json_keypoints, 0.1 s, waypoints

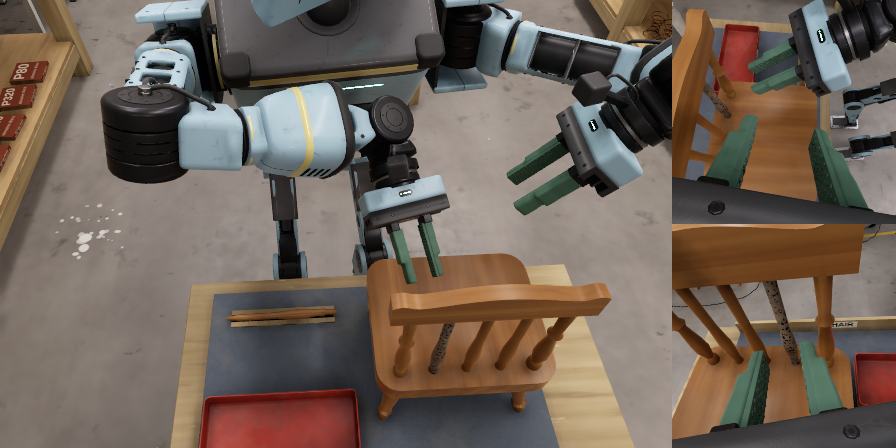R 514 73 321, 86 13 -50, 15 -99 0, 27. L 487 191 438, -6 -65 -75, -97 21 -11, 44. Base. Camera 872 -94 921, -60 8 -79, 15 99 -1
{"right": {"points": [411.6, 57.1, 381.0, 510.8, 95.9, 321.0, 517.8, 49.5, 320.8]}, "left": {"points": [494.6, 270.0, 528.6, 456.1, 198.3, 434.8, 518.5, 184.6, 441.7]}, "base": [0.0, 0.0, 0.000]}

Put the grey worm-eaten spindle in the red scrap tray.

{"right": {"points": [418.1, 58.2, 363.6, 521.5, 98.2, 312.0, 528.8, 51.9, 312.1]}, "left": {"points": [540.2, 241.7, 537.3, 503.0, 182.9, 434.5, 566.3, 172.1, 437.8]}, "base": [-0.1, 0.7, 0.000]}
